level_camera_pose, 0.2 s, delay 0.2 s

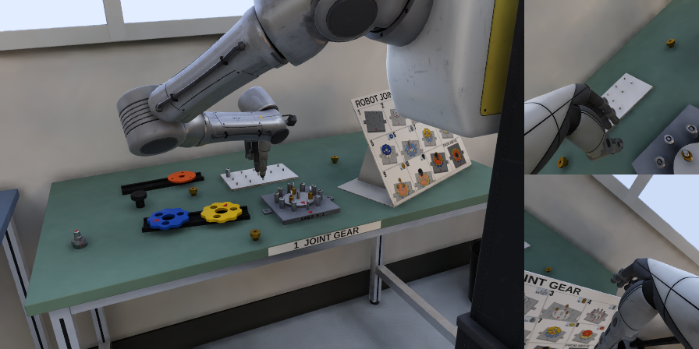R 501 161 1271, 0 100 0, -35 0 94, 104, tips 9 -10 133, 25 112 135, 7 113 135, -11 113 131. L -24 436 1133, 0 100 0, 14 0 -99, 23, tips 15 -31 134, 26 -70 135, 7 -71 135, -11 -43 71. Base. Camera 514, -2 37 93, 100 5 0
R625540568500600500465500594104t500500500i500500500m500500500r500500500 L494609533500600500514500401023t500500500i500500500m500500500r500500500 B500500500

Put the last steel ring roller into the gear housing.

L474609556500600500502500400024m500499500
